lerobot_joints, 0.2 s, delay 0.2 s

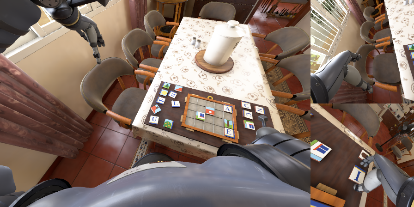R joints -39 13 47 124 -1 -99 84, 109 -569 44, 0 0 -100, -49 -87 0, 70, tips 15 4 124, 24 89 125, 7 89 125, -10 40 66, -22 39 60. L joints 97 38 -69 109 68 -98 64, 539 131 420, 0 0 -100, -100 0 0, 96, tips 15 12 123, 21 -106 124, 4 -106 125, -13 -107 122, -28 -104 102. Torso joints 716. Base. Camera 119 -12 653, 53 -10 -84, -18 -98 0
{"right_j1.pos": -38.7, "right_j2.pos": 13.0, "right_j3.pos": 47.4, "right_j4.pos": 123.9, "right_j5.pos": -1.4, "right_j6.pos": -98.6, "right_j7.pos": 84.3, "right_grip.pos": 73, "right_thumb_x.pos": 14.8, "right_thumb_y.pos": 4.3, "right_thumb_z.pos": 124.2, "right_index_x.pos": 24.1, "right_index_y.pos": 89.0, "right_index_z.pos": 125.4, "right_middle_x.pos": 6.8, "right_middle_y.pos": 89.0, "right_middle_z.pos": 125.4, "right_ring_x.pos": -9.8, "right_ring_y.pos": 40.2, "right_ring_z.pos": 66.2, "right_little_x.pos": -21.5, "right_little_y.pos": 39.2, "right_little_z.pos": 59.7, "left_j1.pos": 97.1, "left_j2.pos": 38.4, "left_j3.pos": -69.2, "left_j4.pos": 108.7, "left_j5.pos": 68.4, "left_j6.pos": -98.2, "left_j7.pos": 64.5, "left_grip.pos": 100, "left_thumb_x.pos": 15.1, "left_thumb_y.pos": 12.0, "left_thumb_z.pos": 123.1, "left_index_x.pos": 21.1, "left_index_y.pos": -105.7, "left_index_z.pos": 124.2, "left_middle_x.pos": 4.0, "left_middle_y.pos": -106.2, "left_middle_z.pos": 125.3, "left_ring_x.pos": -12.5, "left_ring_y.pos": -106.9, "left_ring_z.pos": 121.5, "left_little_x.pos": -28.1, "left_little_y.pos": -104.4, "left_little_z.pos": 102.2, "t1.pos": 715.6, "forward.pos": 0.0, "left.pos": 0.0, "turn_left.pos": 0.0}

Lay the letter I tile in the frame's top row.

{"right_j1.pos": -38.3, "right_j2.pos": 12.4, "right_j3.pos": 46.3, "right_j4.pos": 122.4, "right_j5.pos": -2.4, "right_j6.pos": -96.9, "right_j7.pos": 84.8, "right_grip.pos": 61, "right_thumb_x.pos": 14.8, "right_thumb_y.pos": 10.3, "right_thumb_z.pos": 124.2, "right_index_x.pos": 24.1, "right_index_y.pos": 84.0, "right_index_z.pos": 125.4, "right_middle_x.pos": 6.8, "right_middle_y.pos": 84.0, "right_middle_z.pos": 125.4, "right_ring_x.pos": -9.8, "right_ring_y.pos": 39.9, "right_ring_z.pos": 65.6, "right_little_x.pos": -20.9, "right_little_y.pos": 39.1, "right_little_z.pos": 59.1, "left_j1.pos": 97.1, "left_j2.pos": 38.4, "left_j3.pos": -69.2, "left_j4.pos": 108.7, "left_j5.pos": 68.4, "left_j6.pos": -98.2, "left_j7.pos": 64.5, "left_grip.pos": 100, "left_thumb_x.pos": 15.1, "left_thumb_y.pos": 12.0, "left_thumb_z.pos": 123.1, "left_index_x.pos": 21.1, "left_index_y.pos": -105.7, "left_index_z.pos": 124.2, "left_middle_x.pos": 4.0, "left_middle_y.pos": -106.2, "left_middle_z.pos": 125.3, "left_ring_x.pos": -12.5, "left_ring_y.pos": -106.9, "left_ring_z.pos": 121.5, "left_little_x.pos": -28.1, "left_little_y.pos": -104.4, "left_little_z.pos": 102.2, "t1.pos": 715.7, "forward.pos": 0.0, "left.pos": 0.0, "turn_left.pos": 0.0}
